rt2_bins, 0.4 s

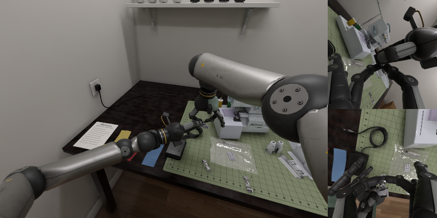R 701 27 176, 15 -2 -99, 32 -94 7, 11, tips 0 -16 129, 23 79 145, 0 13 132, -23 77 145. L 667 47 182, 66 -75 4, -42 -32 85, 3, tips 0 12 145, 23 -95 136, 0 -9 147, -23 -88 139. Camera 140 29 594, 80 26 -55, 31 -95 0

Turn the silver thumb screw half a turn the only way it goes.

0 128 128 128 128 128 128 255 128 128 129 128 128 128 128 127 127 128 128 128 128 129 128 141 90 127 255 128 128 128 128 128 128 128 128 128 128 128 128
